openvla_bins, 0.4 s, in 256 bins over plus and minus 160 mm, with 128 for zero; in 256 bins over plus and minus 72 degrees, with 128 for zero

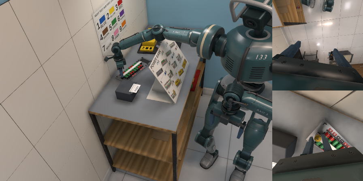R -104 -117 1614, 12 78 62, -19 -59 78, 28. L 381 163 967, 13 72 68, 74 39 -55, 110. Base. Camera 1044, -13 -72 -68

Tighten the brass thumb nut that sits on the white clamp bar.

128 128 128 122 71 82 65 128 128 128 128 128 128 255 128 128 128
